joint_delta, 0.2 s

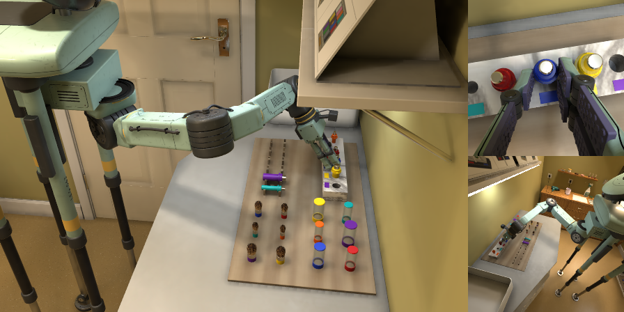R joints 35 107 -95 107 -109 76 85, 818 132 71, 54 -9 -84, -15 -99 1, 25. Torso joints 587. Base. Camera 735 -1012 868, -15 81 -57, 99 16 -3

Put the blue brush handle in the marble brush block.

R498494509471547504453490 B500500500
